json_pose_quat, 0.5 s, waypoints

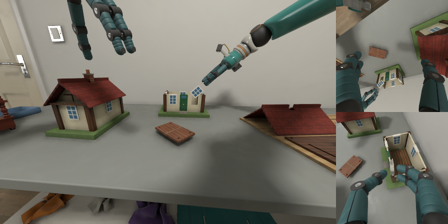R 396 -561 163, 62 37 -69, 50 -87 -2, 20, tips 0 -19 146, 12 18 147, -12 18 146. L 440 -160 238, 5 -25 -97, 99 17 0, 126, tips 0 75 145, 12 -74 147, -12 -74 147. Base. Head -46 18. Camera 159 -67 187, 66 -68 -31, -72 -70 0
{"right": {"position": [0.396, -0.561, 0.163], "rotation": [0.110, -0.891, -0.232, -0.375], "gripper": 0.020, "thumb": [0.000, -0.019, 0.146], "index": [0.012, 0.018, 0.147], "middle": [-0.012, 0.018, 0.146]}, "left": {"position": [0.440, -0.160, 0.238], "rotation": [0.099, 0.640, 0.757, -0.082], "gripper": 0.126, "thumb": [0.000, 0.075, 0.145], "index": [0.012, -0.074, 0.147], "middle": [-0.012, -0.074, 0.147]}, "base": [0.000, 0.000, 0.000], "head": [-0.800, 0.314]}

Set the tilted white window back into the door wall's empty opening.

{"right": {"position": [0.414, -0.549, 0.134], "rotation": [0.112, -0.890, -0.236, -0.373], "gripper": 0.021, "thumb": [0.000, -0.018, 0.146], "index": [0.012, 0.019, 0.147]}, "left": {"position": [0.441, -0.160, 0.239]}}
